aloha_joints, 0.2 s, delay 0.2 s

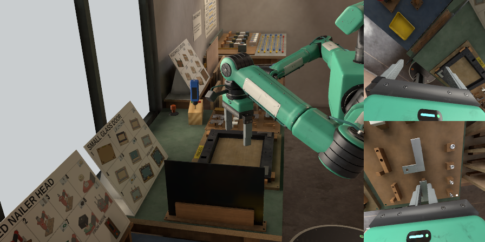R joints 98 84 -114 128 -99 77 45, 401 -402 26, -1 0 -100, 1 -100 0, 17. L joints 118 74 -91 111 -73 111 -106, 462 420 308, -1 0 -100, 56 -83 0, 110. Torso joints 572. Base. Camera 342 1461 821, 25 -88 -41, -97 -25 -6
[2.052, 1.288, -1.586, 1.937, -1.266, 1.937, -1.846, 1.00, 1.712, 1.457, -1.986, 2.239, -1.730, 1.349, 0.786, 0.15, 0.572, 0.000, 0.000, 0.000]

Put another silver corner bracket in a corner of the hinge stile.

[2.052, 1.286, -1.586, 1.935, -1.266, 1.938, -1.846, 1.00, 1.853, 1.391, -2.015, 2.236, -1.633, 1.413, 0.656, 0.00, 0.571, 0.000, 0.000, 0.000]
